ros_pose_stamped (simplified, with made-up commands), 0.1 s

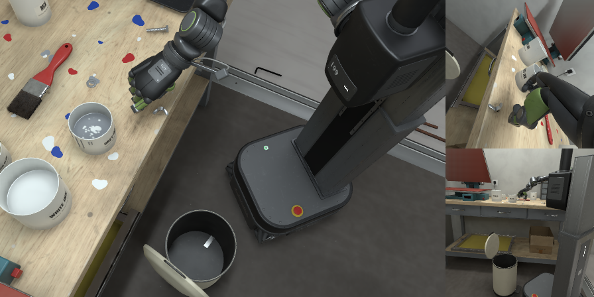R 554 -113 931, 16 -17 -97, 92 37 9, 23, tips 18 24 97, 20 77 98, 6 50 71, -12 46 64, -26 44 58. Camera 674 350 1736, -26 -34 -90, -91 39 12
pose: {position: {x: 0.5536, y: -0.1126, z: 0.9306}, orientation: {x: 0.561, y: 0.820, z: -0.024, w: 0.116}}
gripper: {position: 0.0227}
thumb: {thumb_x: 0.0184, thumb_y: 0.0243, thumb_z: 0.0973}
index: {index_x: 0.0196, index_y: 0.0767, index_z: 0.0976}
middle: {middle_x: 0.0063, middle_y: 0.0498, middle_z: 0.0706}
ring: {ring_x: -0.0124, ring_y: 0.0458, ring_z: 0.0637}
little: {little_x: -0.0261, little_y: 0.0443, little_z: 0.0579}

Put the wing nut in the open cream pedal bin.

pose: {position: {x: 0.5475, y: -0.1137, z: 0.9310}, orientation: {x: 0.494, y: 0.855, z: -0.037, w: 0.154}}
gripper: {position: 0.0231}
thumb: {thumb_x: 0.0184, thumb_y: 0.0242, thumb_z: 0.0972}
index: {index_x: 0.0196, index_y: 0.0768, index_z: 0.0975}
middle: {middle_x: 0.0064, middle_y: 0.0496, middle_z: 0.0708}
ring: {ring_x: -0.0125, ring_y: 0.0462, ring_z: 0.0630}
little: {little_x: -0.0261, little_y: 0.0443, little_z: 0.0580}
